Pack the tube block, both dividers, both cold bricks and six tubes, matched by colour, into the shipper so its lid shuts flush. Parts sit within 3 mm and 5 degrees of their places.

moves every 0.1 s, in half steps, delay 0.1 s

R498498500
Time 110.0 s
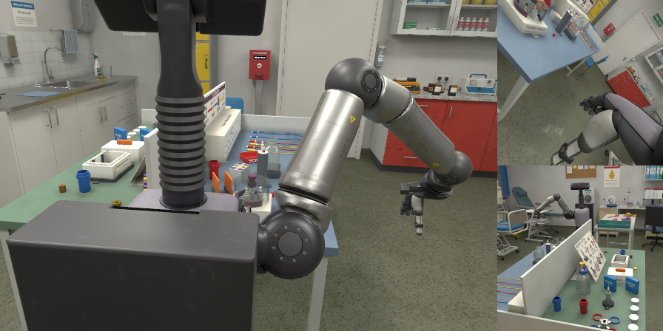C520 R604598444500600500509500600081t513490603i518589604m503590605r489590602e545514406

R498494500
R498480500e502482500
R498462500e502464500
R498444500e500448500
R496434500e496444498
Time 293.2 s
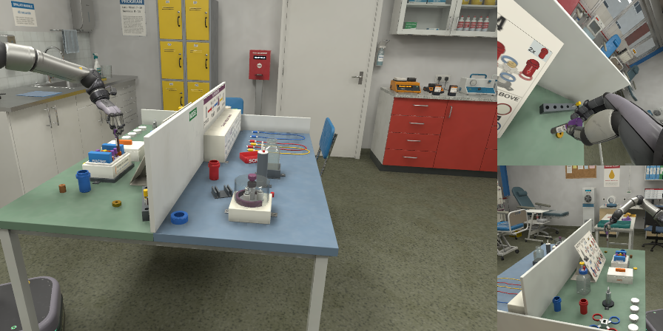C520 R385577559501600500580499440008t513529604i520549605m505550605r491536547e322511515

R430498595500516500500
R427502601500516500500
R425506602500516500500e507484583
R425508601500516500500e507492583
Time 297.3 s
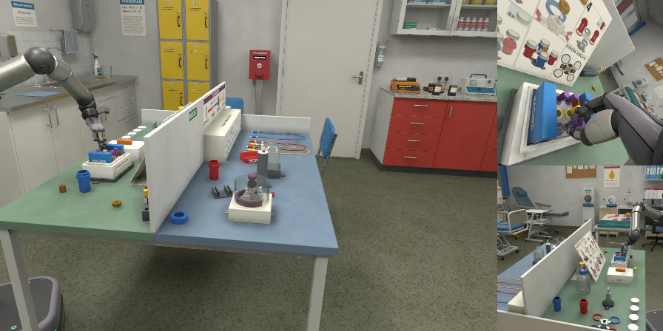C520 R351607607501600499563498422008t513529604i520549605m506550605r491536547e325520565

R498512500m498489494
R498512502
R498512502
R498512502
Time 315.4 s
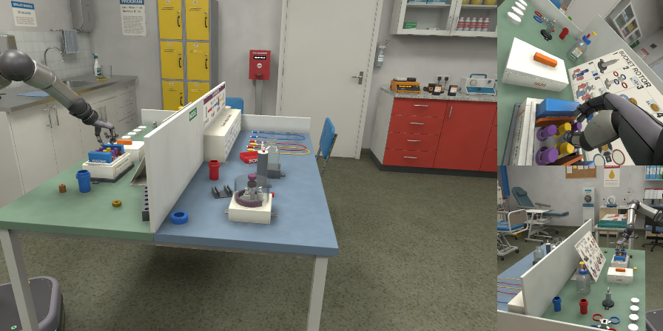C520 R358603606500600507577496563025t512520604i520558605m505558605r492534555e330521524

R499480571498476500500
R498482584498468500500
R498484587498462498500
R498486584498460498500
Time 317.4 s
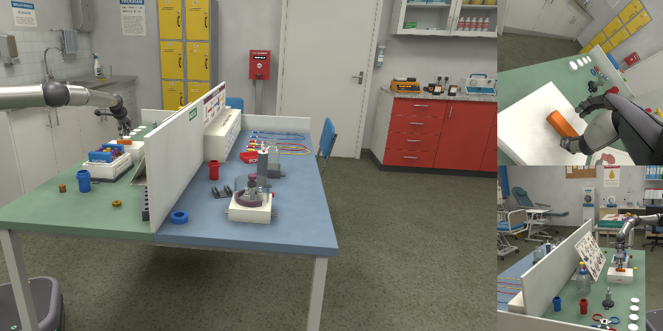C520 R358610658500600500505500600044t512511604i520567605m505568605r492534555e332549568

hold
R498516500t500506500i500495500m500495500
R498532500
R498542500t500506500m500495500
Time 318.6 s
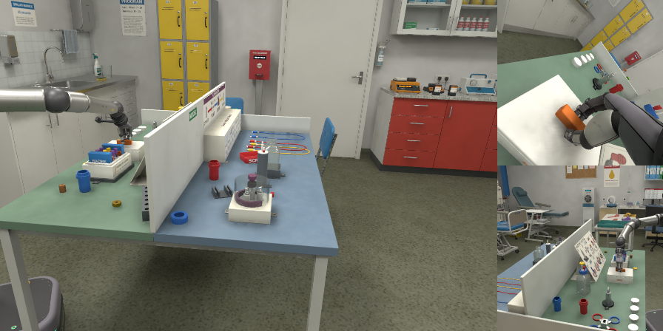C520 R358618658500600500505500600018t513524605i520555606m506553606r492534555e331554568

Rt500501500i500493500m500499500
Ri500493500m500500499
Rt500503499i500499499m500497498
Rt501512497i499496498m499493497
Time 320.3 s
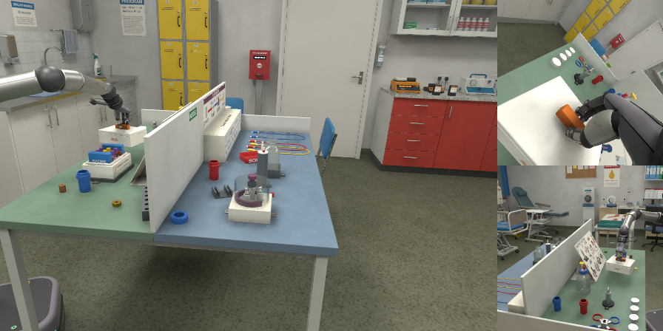C520 R358597655500600500531500595013t513526604i519551605m504550605r492534549e331533564

R498446471500540500500
R499448467500540500500t501523491r500501499
R498454463500540500500
R499458459500540500500
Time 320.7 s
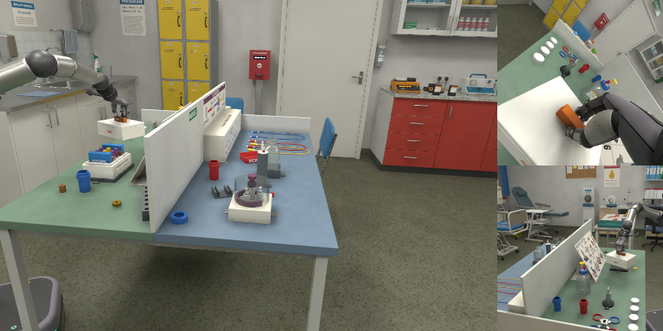C520 R358586650500600500556500583013t513526604i519551605m504550605r492536548e326518560

R497464456500540500500
R498468454500540500500
R498476453500540500500
R499480449500540500500
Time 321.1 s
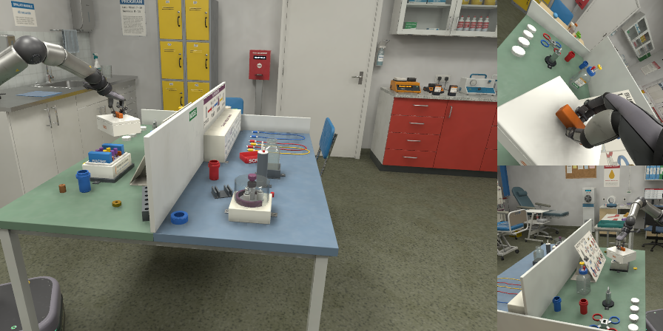C520 R358580642500600500574500567013t512526604i519551605m504550605r492536547e320508558

R500484445500542500500e473464484
R498488442500544500500
R499492438500544500500
R499496436498544500500
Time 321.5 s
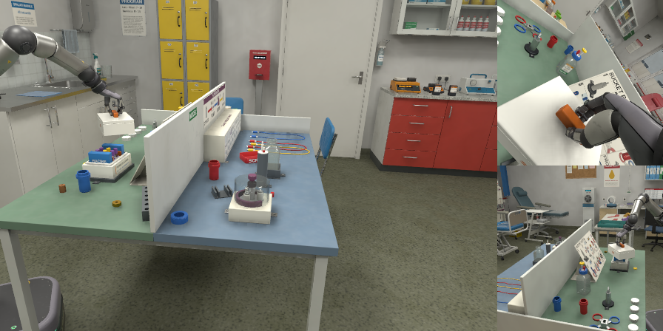C520 R359578633500600500587500549013t512526604i519551605m504550605r492536547e316503556

R498498434498544500500
R498500434500544500500
R499504430500544500500e479478485
R500506426500544500500t500523491i499488495m501487494e483482484
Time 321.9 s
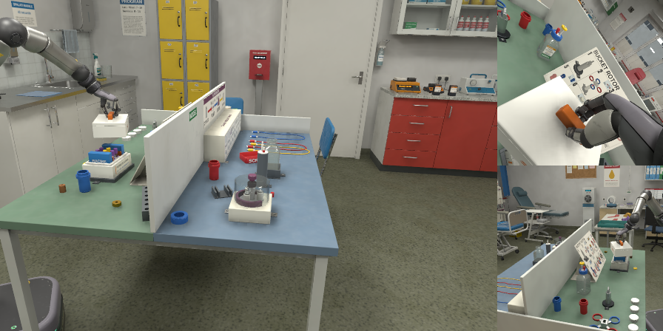C520 R359578621500600500598500521013t512526604i519551605m504550605r492536547e310497553

R499510428498540500500e485486484
R498514432498534500500
R498520442500528500500
R498526453500522500500t503523491i498490496m498487494
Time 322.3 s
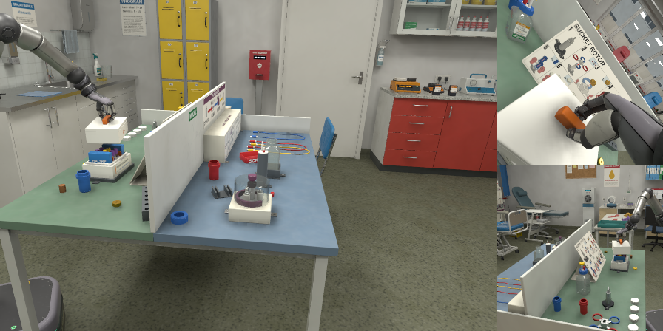C520 R359580609500600500600500500012t511526604i520550605m507551606r492536547e308495551

R499530467500516500500
R498530479
R498522489
hold
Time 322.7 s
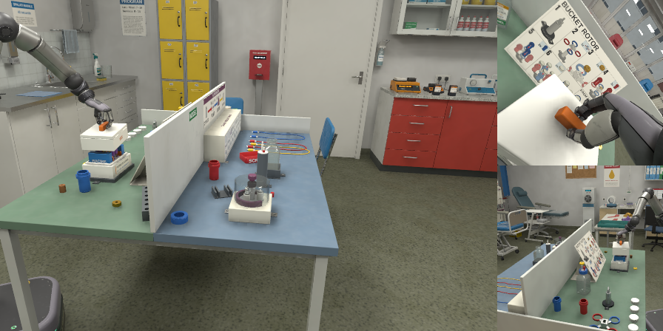C520 R359585602500600500599500489012t510525604i520550605m506551606r492536547e308495552

hold
hold
R498500502496506499500t504523491
R495502503494512499500
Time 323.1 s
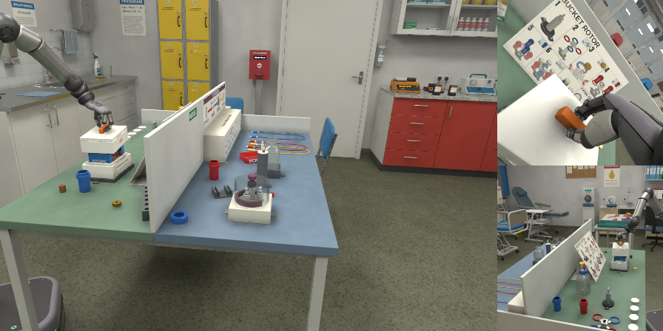C520 R359587602500600500599500489012t510525604i520550605m506551606r492536547e308495553

R495504503493514496500
R495506503493514496500
R498514502495510497500
R498522502t505523491m499486493e510512519
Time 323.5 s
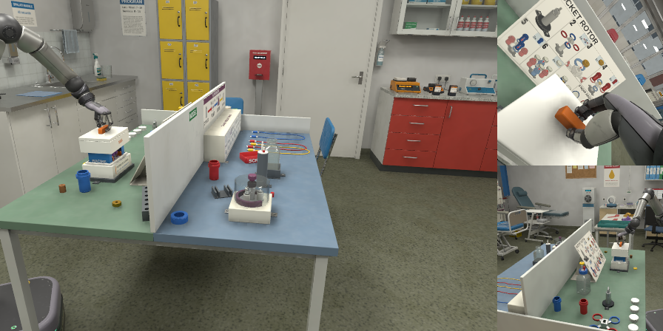C520 R359588602502600496598498482013t511525604i520550605m506551606r492536547e307496556

R498528500
R498530500
R498530500
R498530502
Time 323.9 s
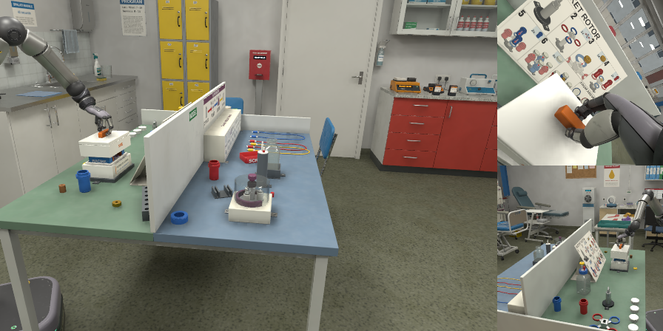C520 R359593602502600495598497480013t513525605i520550605m508550605r492536547e309498560

R498524502
R498518502
R498514500
R498512500
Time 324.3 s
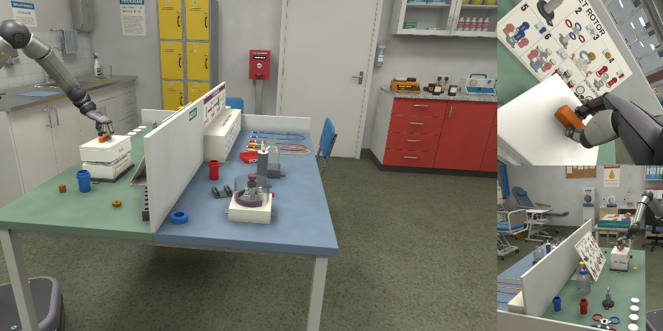C520 R358598602502600495598497480013t513525605i520550605m508550605r492536547e310500563

R498512500
R498512502
R498514502
R498518502
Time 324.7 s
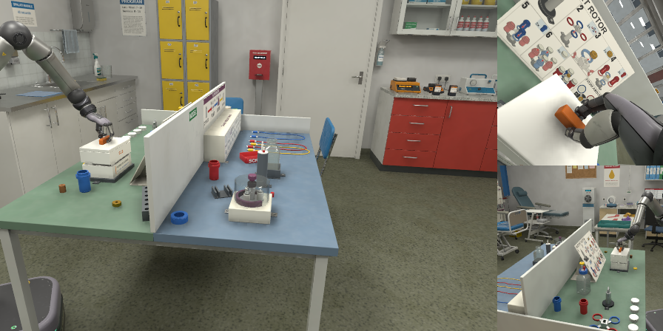C520 R359599602502600495598497480012t513525604i520550605m508550605r492536547e310501564

hold
hold
hold
R498506502t502524492m497488495
R498496502
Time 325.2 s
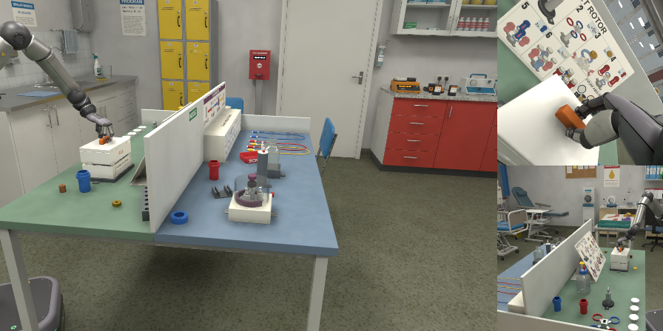C520 R358599602503600495598496480012t513525604i520550605m508550605r492536547e310501564

R498484502
R498472500
R498462500e497486477
R498460500e497486475
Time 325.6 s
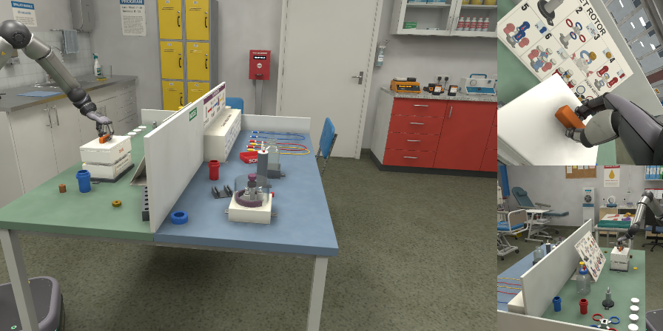C520 R359596602502600495598497480013t512525605i520550605m507551606r492536547e309499562

R498464500
R500468500
R498478502
hold
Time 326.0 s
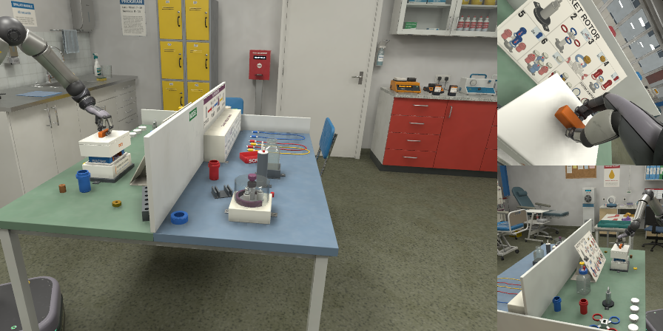C520 R359591602502600495598497480013t512525605i520550605m507551606r492536547e309497559

hold
hold
hold
R498500500500498502500
R498506500499492504500
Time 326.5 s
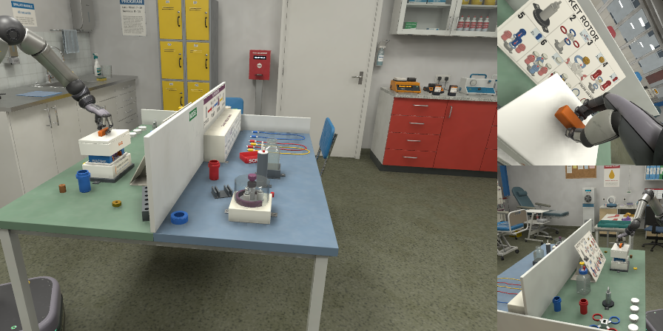C520 R359590602502600495598497480013t512525605i520550605m507551606r492536547e308497558

R500510500499490506500
R500512500
R500512500
R498512502
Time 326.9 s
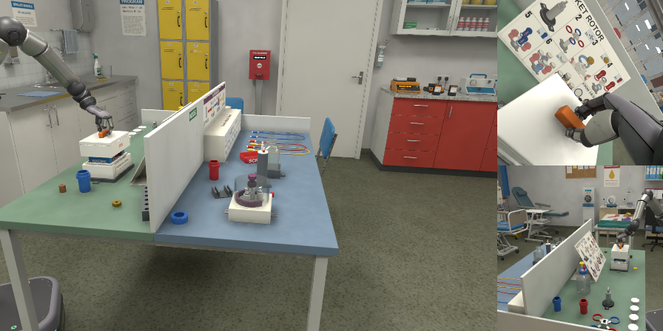C520 R359593602499600494599500484013t512525605i520550605m507551606r492536547e310498558

R496512501
R496512501
R498512500
R498512500
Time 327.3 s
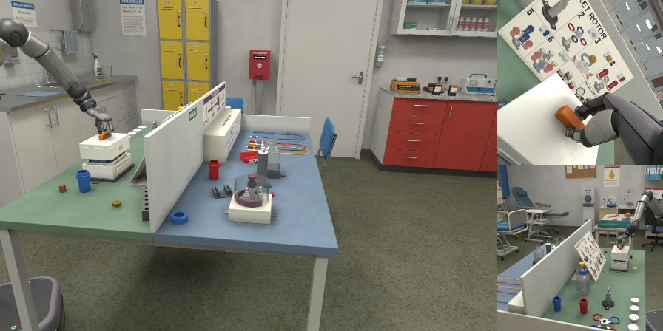C520 R358595602499600494599500484013t512525605i520550605m507551606r492536547e310499559

R498512500
R498512502t503524490i498490497
R498512502
R498512502
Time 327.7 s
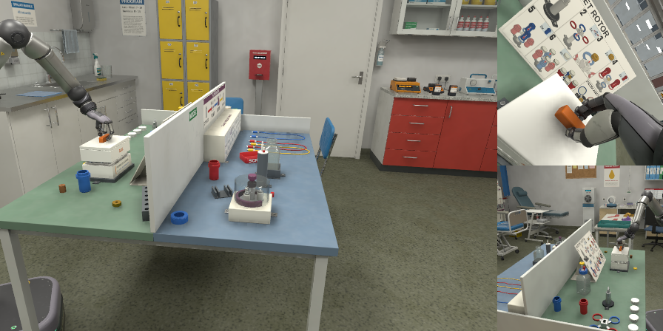C520 R358597602499600494599500484013t512526605i520551605m507551606r492536547e310499560

R498512500
R500512500
R498512500
R498512502
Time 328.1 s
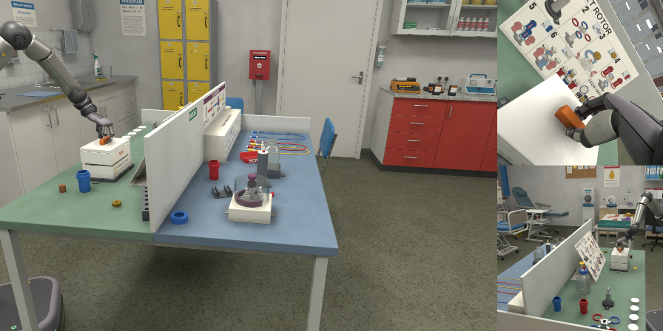C520 R359600602499600494599500484013t512526605i520551605m507551606r492536547e311501562

R498510502
R498506502
R498498500
hold
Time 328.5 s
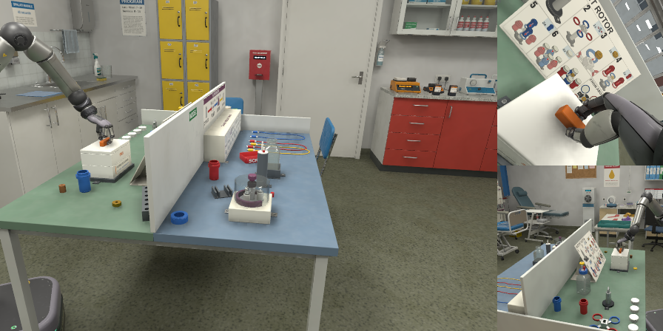C520 R358601602500600494599499484012t512526604i520551605m507551606r492536547e311501563

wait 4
Rt502518494i498491497m498490496
R498496502t501506499i499497499m499496499
Rt500499500i500501500m500501500
Rt500498500i500502500m501502500
Rt500498500i500504500m501504500
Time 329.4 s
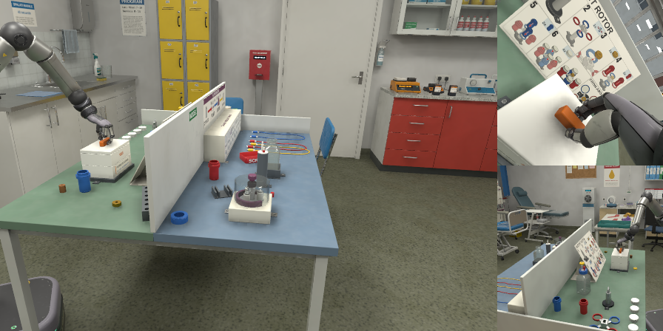C520 R358601602499600494599500484016t512524605i520552606m507552606r492536547e311501563

R498494500t500497500i500504500m500504500
R500482500t500493499i500508500m499509499r500499504
R498466500t501495500m499507499r500498505
R498454500m499504499r500498506
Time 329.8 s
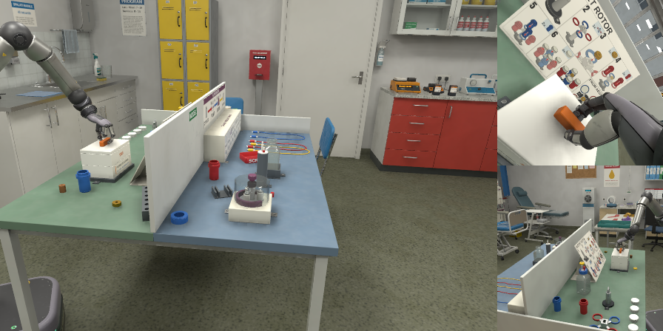C520 R359599602499600494599500484026t512519605i520558606m507559606r492536549e310500561

R496448501m499501500r500499504
R492448498r500499503
R486448497r500500502
R478446495e480474467
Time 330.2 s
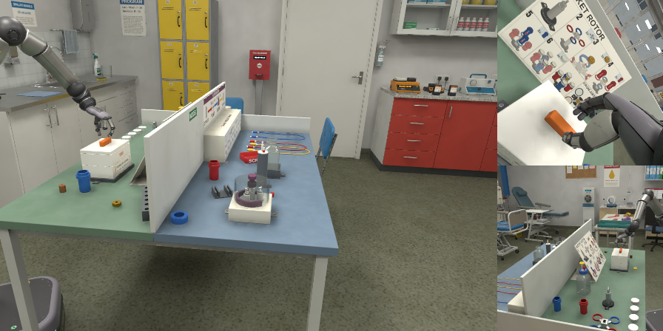C520 R358591602500600494599500484031t513517605i520561606m506561606r492534554e307496557

R471442494r500500501e475474462
R461434490e468470458
R453428488e461468455
R452426488e459468452
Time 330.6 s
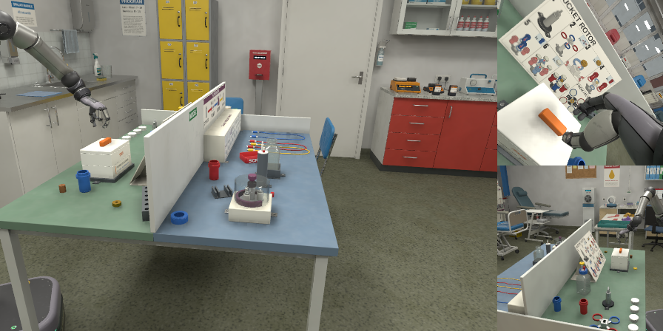C520 R353580600500600495599500484031t513517605i520561606m506561606r492534555e302491550

R453430488e461474455
R461440490e470480461
R471454494e485490464
R482472496e497496475
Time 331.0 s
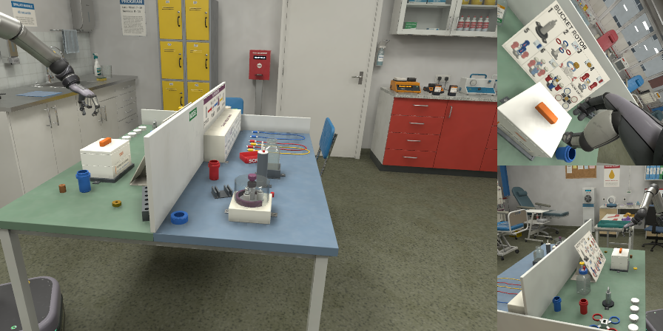C520 R345569598500600495599499484031t513517605i520561606m506561606r492534555e296487543

hold
hold
hold
hold
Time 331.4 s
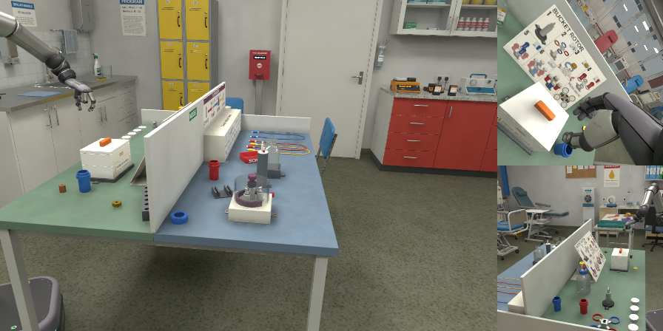C520 R344566598500600495599500484031t513517605i520561606m506561606r492534555e296487541

hold
hold
hold
hold
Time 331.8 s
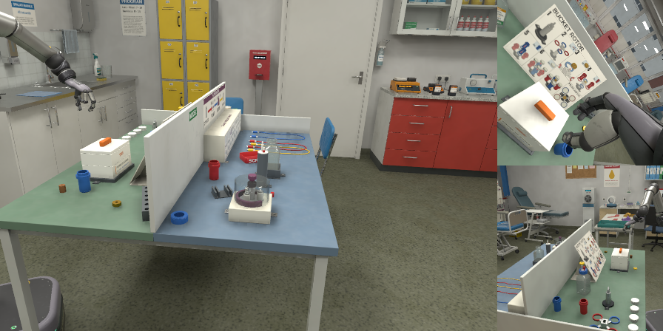C520 R344566598499600494599500484031t513517605i520561606m506561606r492534555e297487541

hold
hold
hold
hold
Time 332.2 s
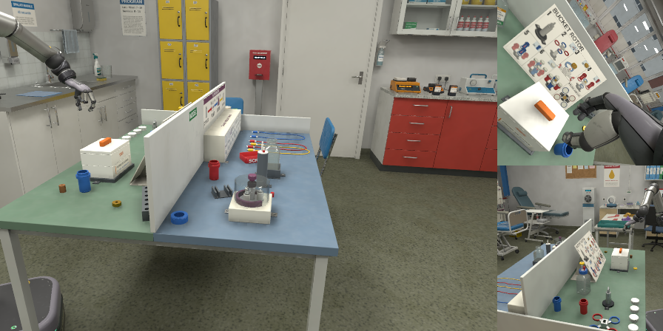C520 R344566598499600494599500484031t513517605i520561606m506561606r492534555e297487541

done
